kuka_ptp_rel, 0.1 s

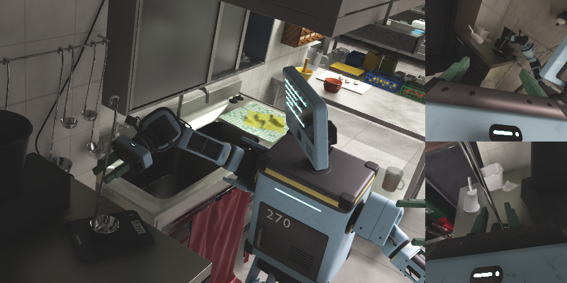R joints 129 44 -88 78 -121 65 46, 668 -341 225, 92 -13 -37, -13 -99 1, 36. L joints 46 70 39 121 -57 75 20, 274 346 257, 63 -77 -7, -74 -63 26, 110. Torso joints 507. Camera 1466 417 936, -77 -44 -46, -56 81 17

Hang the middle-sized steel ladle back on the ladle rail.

R: PTP_REL {A1 0.17, A2 0.27, A3 0.09, A4 0.73, A5 -0.01, A6 0.45, A7 0.28}
R: GRIP(56.3)
